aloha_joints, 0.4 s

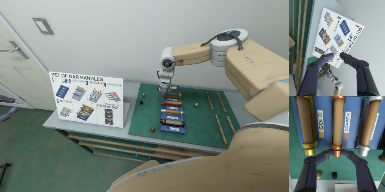R joints 93 35 -116 83 -68 4 -8, 423 -329 869, -2 -3 -100, -83 56 0, 17, tips 0 -17 145, 0 17 146. L joints 121 71 -108 119 -46 6 -46, 463 272 1130, 55 -51 -67, 77 0 64, 14, tips 0 16 146, 0 -15 147. Torso joints 544. Base. Head -26 49. Camera 89 -33 1411, 59 -29 -75, -44 -90 0
[2.116, 1.240, -1.890, 2.081, -0.806, 0.113, -0.807, 0.11, 0.000, 0.016, 0.146, 0.000, -0.015, 0.147, 1.622, 0.612, -2.024, 1.446, -1.186, 0.077, -0.135, 0.13, 0.000, -0.017, 0.145, 0.000, 0.017, 0.146, 0.544, 0.000, 0.000, 0.000, -0.452, 0.850]

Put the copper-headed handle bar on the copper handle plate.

[2.116, 1.240, -1.890, 2.081, -0.806, 0.113, -0.807, 0.11, 0.000, 0.016, 0.146, 0.000, -0.015, 0.147, 1.624, 0.612, -2.024, 1.446, -1.188, 0.078, -0.134, 0.20, 0.000, -0.022, 0.145, 0.000, 0.021, 0.146, 0.544, 0.000, 0.000, 0.000, -0.451, 0.850]
